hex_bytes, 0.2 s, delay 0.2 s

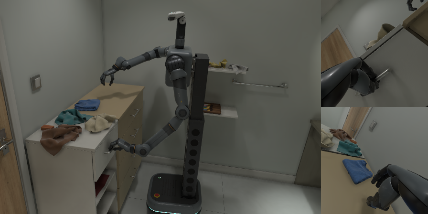R -412 640 2004, -16 98 -9, -85 -18 -49, 37, tips 17 20 124, 26 73 125, 6 73 125, -15 73 121. L -275 899 1433, -81 57 15, 57 82 -10, 0, tips 17 -41 122, 24 -52 125, 6 -48 124, -13 -54 120. Base. Camera 1735, 2 38 92, 100 -5 0

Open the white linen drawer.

8008008008008008009E98008008008008008008008008008008008007FD81C7D6800800800FEC800800800800800800800800800800800800800800800
